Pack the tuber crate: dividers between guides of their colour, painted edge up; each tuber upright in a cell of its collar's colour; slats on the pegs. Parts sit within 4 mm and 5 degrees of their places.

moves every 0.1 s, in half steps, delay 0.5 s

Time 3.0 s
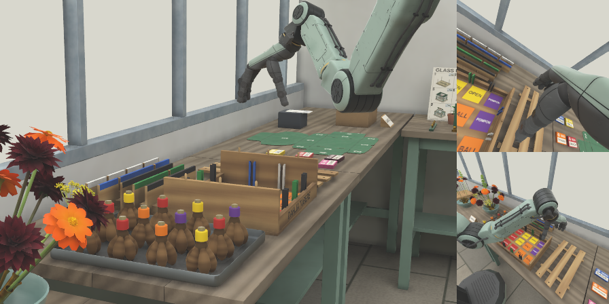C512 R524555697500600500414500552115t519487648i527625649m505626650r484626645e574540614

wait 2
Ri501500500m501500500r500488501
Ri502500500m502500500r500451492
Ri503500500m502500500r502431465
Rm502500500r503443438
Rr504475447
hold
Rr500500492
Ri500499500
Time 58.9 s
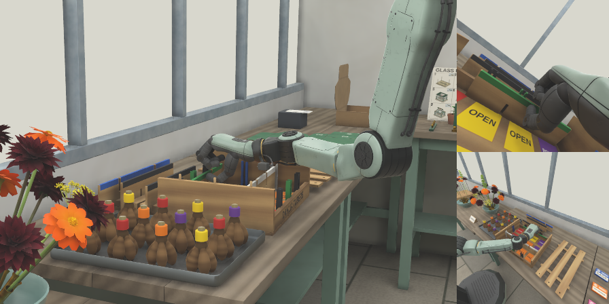C512 R482601664436574523431432524000t522532629i526543587m508552590r487548580e581568573

R494502503
R495500502
R495498502
hold
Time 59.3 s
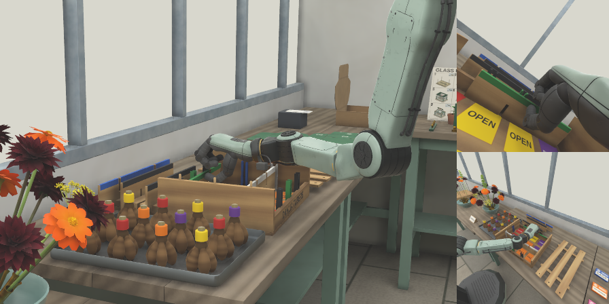C512 R481602664436574523431432524000t522532629i526543587m508552590r487548580e580568574

R500500500
hold
R505500498
R508498497
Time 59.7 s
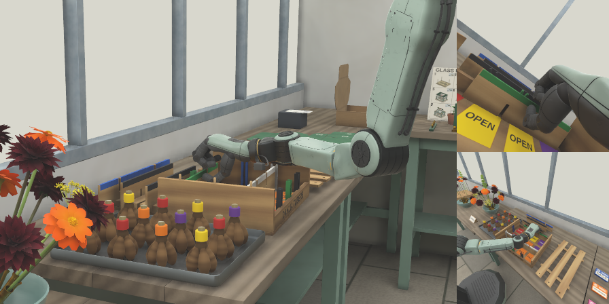C512 R479602665436574523431432524000t522532629i526543587m508552590r487548580e580568575

R504494497498498495500
R500490500497498489500
R499488502495500488500
R500490500496500487500
R498488499496500487500
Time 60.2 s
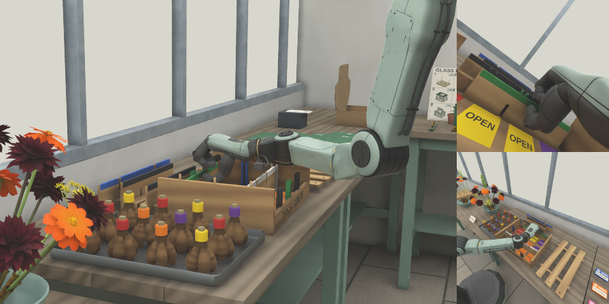C512 R480602665436573523431432524000t522532629i526543587m508552590r487548580e580568574

R500488500496500487500
R500488500496500487500
R500488500494500486500
R498488499495500484500
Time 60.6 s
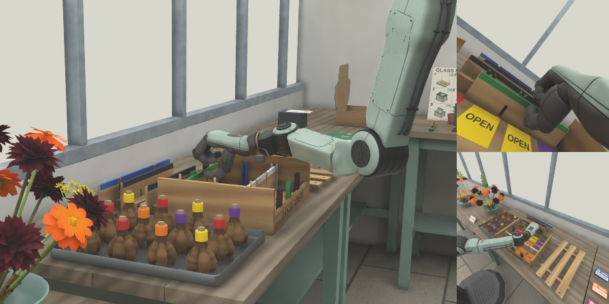C512 R480600664443579520425439526000t522532629i526543587m508552590r487548580e579568575

R497488501497500485500
R499488502495500484500
R500486500493500483500
R500486500493500483500
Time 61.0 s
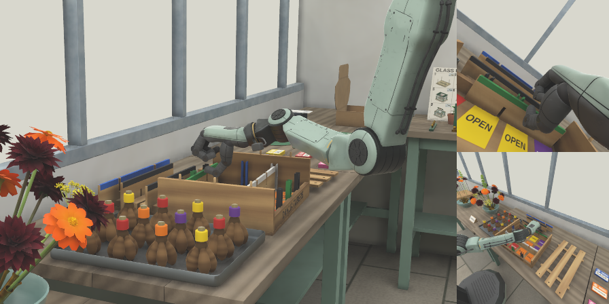C512 R481597664451586517419449528000t522532629i526543587m508552590r487548580e578567576

R499484502494500481500
R499484502495500479500
R499484502493500478500
R502484501491500478500
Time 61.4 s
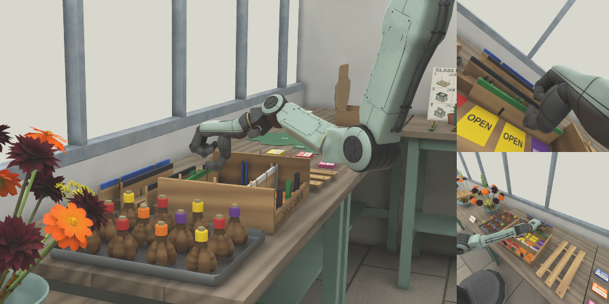C512 R481595664462592513413460530000t522532629i526543587m508552590r487548580e575566580

R501482503491500478500
R499482502491500478500
R499484502492500476500
R499486502494500481500
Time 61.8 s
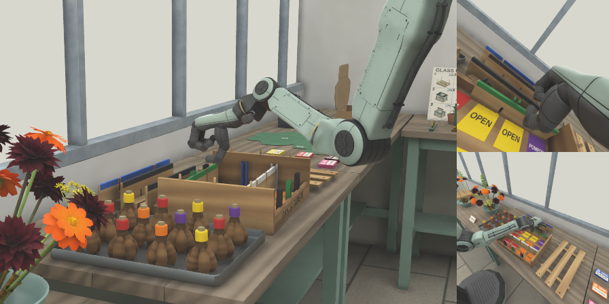C512 R482592664476597509409475532000t522532629i526543587m508552590r487548580e571563584

R499488502496500487500
R502494501497500492500
hold
R500500500
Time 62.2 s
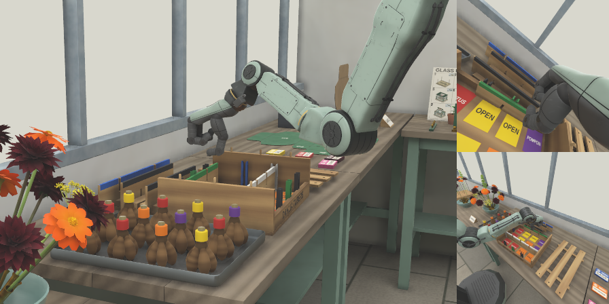C512 R483589665494600503406493533000t522532629i526543587m508552590r487548580e564559591

hold
Ri500500501
Rt500497504i500499515m500500505
Rt501487514i501510544m499505525
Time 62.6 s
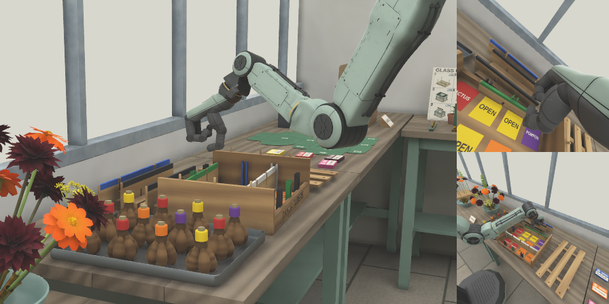C512 R483587665500600500406500533000t522532629i526543587m508552590r487548580e561557593

Rt501471519i503553561m498531550
Rt497463513i504577543m500560551
Rt498475505m502563530
Rt497485499i501530497m502534508
Ri501512496m501518499
Rm500508499
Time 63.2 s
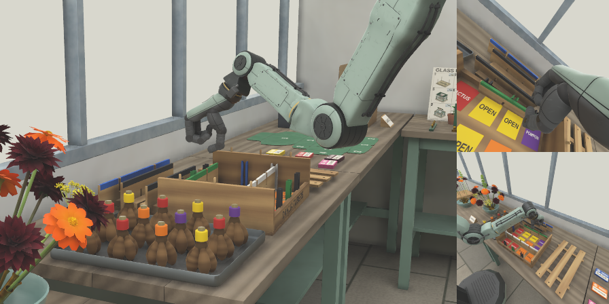C512 R483587665500600500406500533009t523523640i526547622m507554608r487548580e561557593

Rt500502501i500501500m500498500
R500502500t500506501i500497499m500491500
R500504500500498500500t500509501i500494499m500488500
R500506500t500511500i500492499m500489500
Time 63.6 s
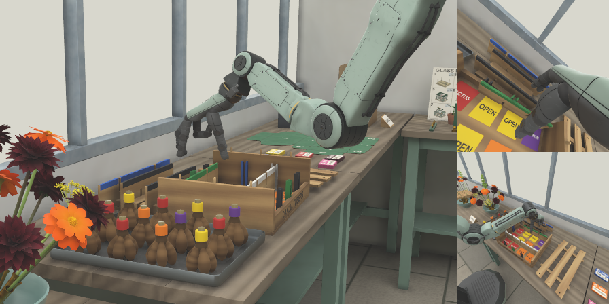C512 R483587665500600500406500533111t520489648i530620651m508618650r487548580e561557593

R500504500i500491500m500489500
R500504500t500505498i500490500m500489500
R500504500t499504499i500490500m500490500
R500504500t500507500i500490500m500490500
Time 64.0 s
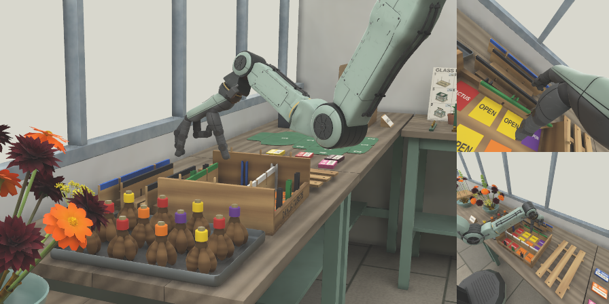C512 R483587665500600500406500533107t520491648i530618651m508617650r487548580e562557593

R500504500t500509500i500490500m500490500
R500504500t500511500i500489500m500489500
R500504500t500511500i500489500m500489500
R498504499t500511500i500489500m500489500
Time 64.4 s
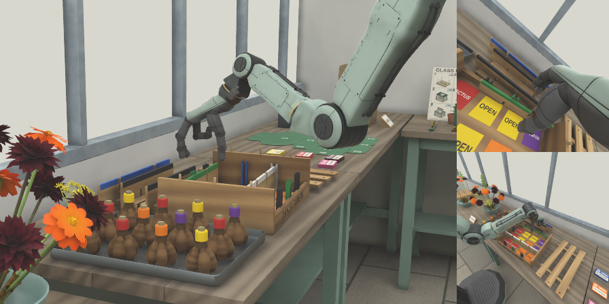C512 R483588665500600500405500533083t520502649i530606650m508602650r487548580e562557593

R498504499t500510500i500490500m500489500
R500506500t500510500i500490500m500495500
Rt500511500i500495500m500495500
R500504500t500511500i500495500
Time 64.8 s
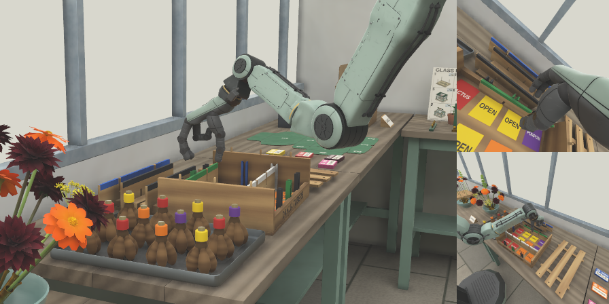C512 R483589665500600500405500533058t520514649i530592650m508589650r487548580e562557593

R500504500t500501500i500498500r500500499
R500504500t500504499i500494499m500496499r500500498
R500504500t500503500i500498500m501500500r500500499
R500504500t500501500m501500500
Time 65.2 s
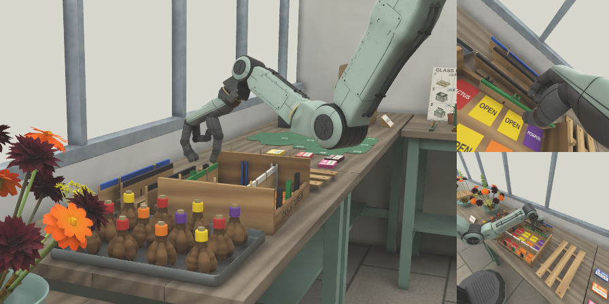C512 R483590665500600500405500532033t520527649i530579650m508578650r487548580e562557593

R500504500t500504499i500499499m500499499
R500504500t500501500i500501500m500501500r500500501
R500504500t500502500i501500500m499500500
R500504500t500504499i500498500m500498500r500500499
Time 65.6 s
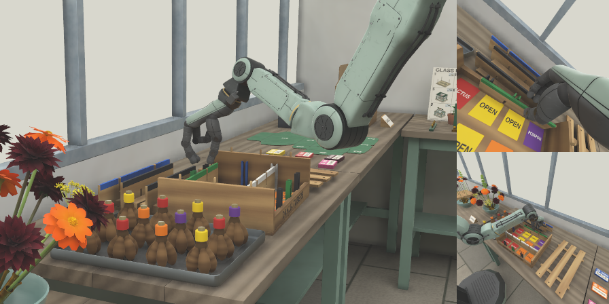C512 R483591665500600500405500532021t520534648i530574650m508573650r487548579e562557593

R500504500t500508498i499496499m500496499r500500496
Rt500500501i500501500m500501500r500500501
Ri500503501r500500502
Rm500503501
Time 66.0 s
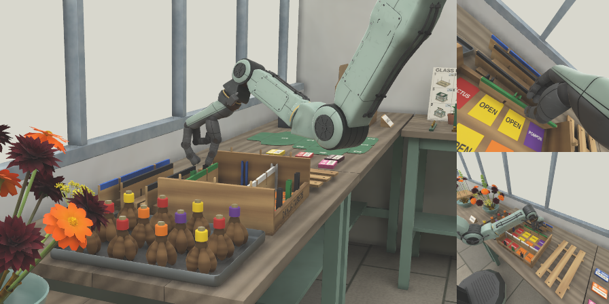C512 R483592665500600500405500532018t520536648i531574650m508574649r487548579e562557593

Rt500499500
R501502498
R501516498
R501528498
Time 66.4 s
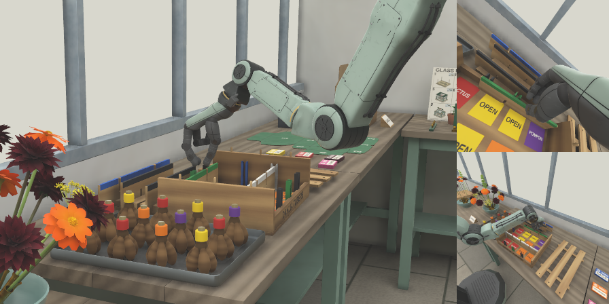C512 R483593665500600500405500532014t520540648i530573649m508573649r487548579e562557593

R500530500
R500524500499502502500
R500520500
R500518500500500500500
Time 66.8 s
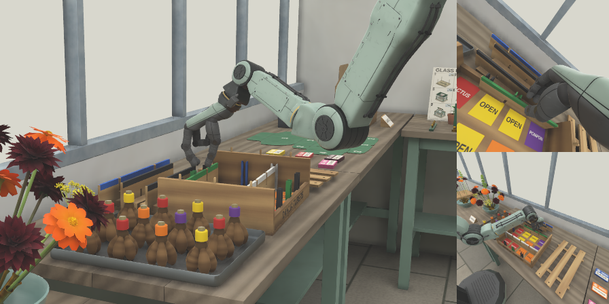C512 R483594665500600500405500532018t520538649i530575650m508575650r487548580e562558592

R500510500
hold
hold
R500502500t500504500i500496500m500497500
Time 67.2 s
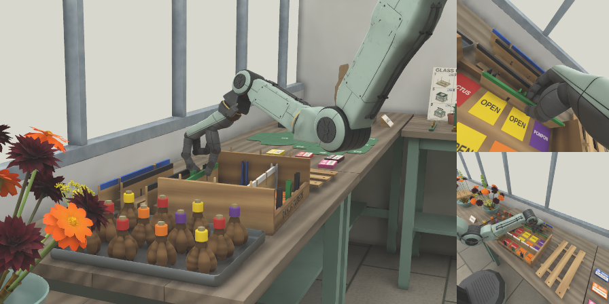C512 R483600665499600499406500533018t520538649i530575650m508575650r487548580e563558591

Rt500505500i500494500m500495500
Rt500505500i500494500m500495500
Rt500505500i500494500m500495500
R500500500t500504500i500494500m500495500
Rt500505500i500494500m500495500
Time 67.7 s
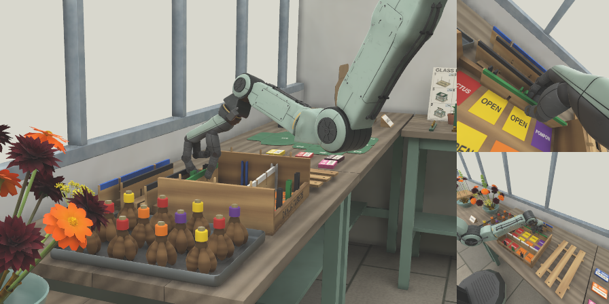C512 R483601665499600500406500533017t520538649i530574650m508574650r487548580e563558591

Rt500503499i500497499m500499499
Rt500508497i499497498m500498498r500500498
Rt501512495i499495497m500497497r500500496
R500498500t501512496m499495498
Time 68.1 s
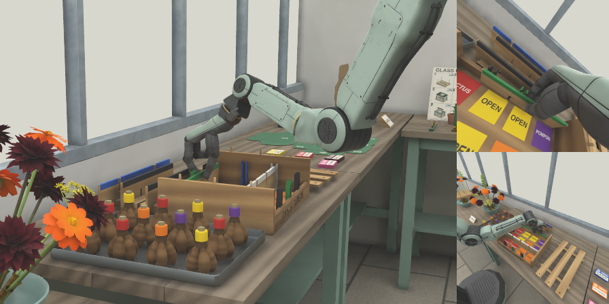C512 R483602665500600500406500533004t520544649i531567651m508567650r487548580e563558591

R500484500i498493498r500500496
R500470500r500500497
R500458500r500500497
R500448500r500501497
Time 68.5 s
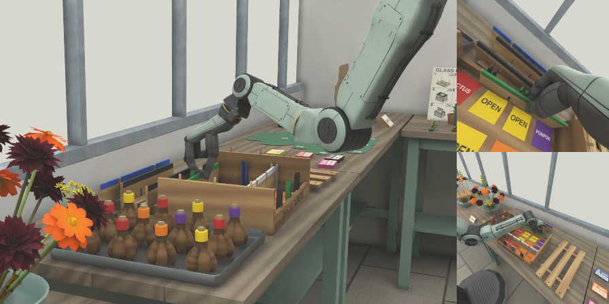C512 R483602665500600500406500533002t520545649i531566650m508566650r487549578e563558591

R499424502
R503404504r500501497
R515398510498496499500
R533408519498492499500r500501497
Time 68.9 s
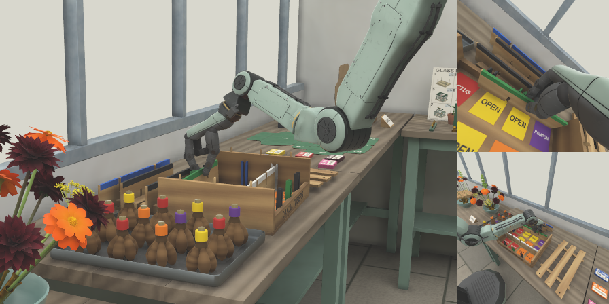C512 R483598665500600500406500533001t519545648i530565651m508566650r487549574e563558592

R559436537500486500500
R582468551499482502500
R594488558499478502500r499501499
R596498559500478500500
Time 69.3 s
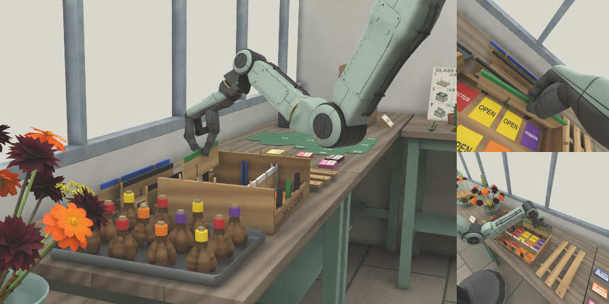C512 R483580665499600500406499533001t519545648i530565651m508566650r487550570e560555596

R596502559500478500500
R594502558497478501500
R594500558497480501500
R593500559500480500500
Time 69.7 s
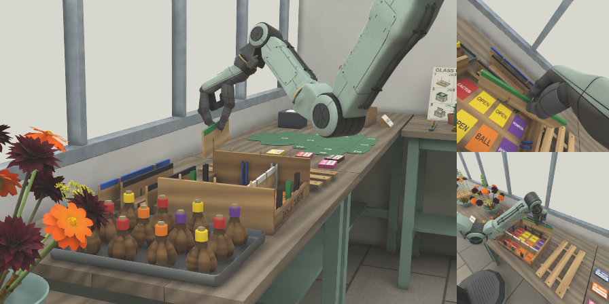C512 R497568674499600500402499522001t519545648i530565651m508566650r487551568e566551606

R593502559502478501500
R592500557500478500500
R588500552500480500500
R579500548500484500500
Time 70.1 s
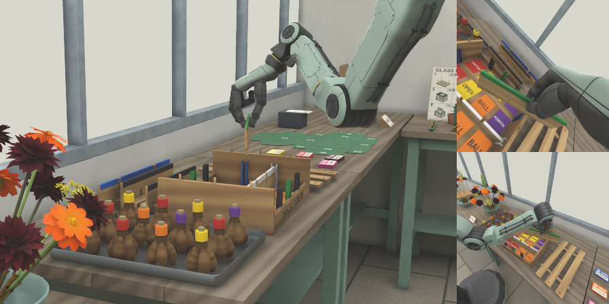C512 R518569686498600499400498505001t519545648i530565651m508566650r486551567e575545616

R559500535500488500500
R539498525501492498500
R517500511501496498500
R504498502
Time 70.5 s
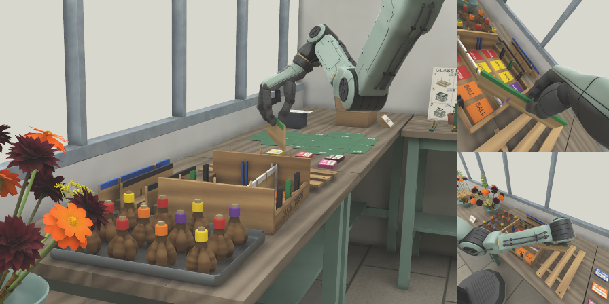C512 R539569699497600499401497489001t519545648i530565651m508566650r486551567e583536628

hold
hold
R500500500
B500500503
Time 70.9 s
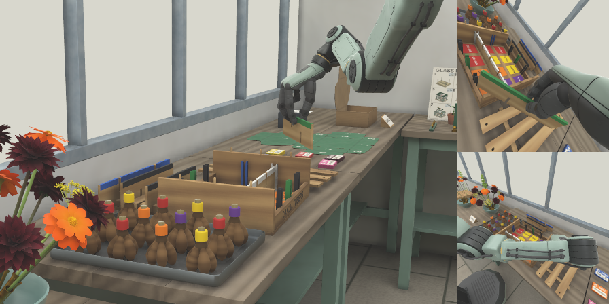C512 R551569706496600498402496480001t519545648i530565651m508566650r486551567e587529634

B500500509
B500500516
B500500522
B500500528
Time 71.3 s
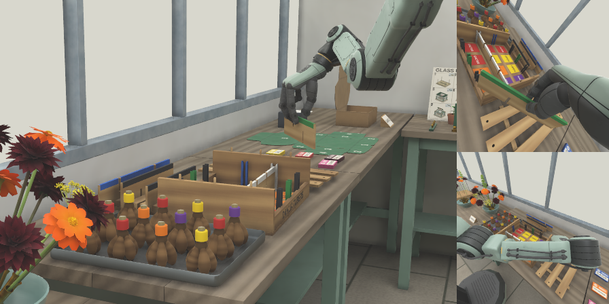C512 R551569706497600499402496480001t519545648i530565651m508566650r486551567e587529634

R498500499 B500500533
B500500538
B500500544
R498498499 B500500549
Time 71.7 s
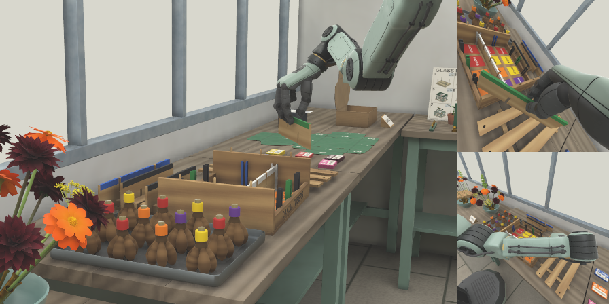C512 R544569703497600498403496476001t519545648i530565651m508566650r486551567e583529633

B500500553
R499498497502498501500 B500500556
B500500560
R499500497500500500500 B500500563
